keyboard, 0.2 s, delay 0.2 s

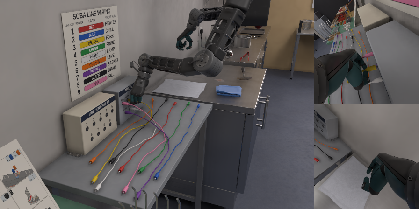R 178 408 1866, 20 98 -5, -95 21 22, 4, tips 17 33 106, 18 61 108, 6 43 74, -10 40 66. L -115 577 1396, -14 97 21, 25 -18 95, 0, tips 16 -39 105, 19 -53 108, 6 -45 63, -10 -42 56. Base. Camera 672, 0 39 92, 100 0 0

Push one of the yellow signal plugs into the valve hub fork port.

L> a2 w2 ring 0 -1 0
